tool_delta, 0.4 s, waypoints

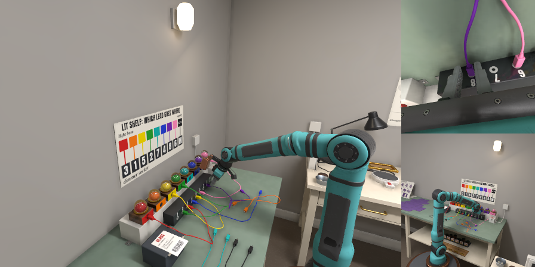R 79 635 1084, -39 90 20, -45 0 -89, 23. Camera 681, 0 29 96, 100 -1 0

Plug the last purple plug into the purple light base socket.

R593472428521500545507
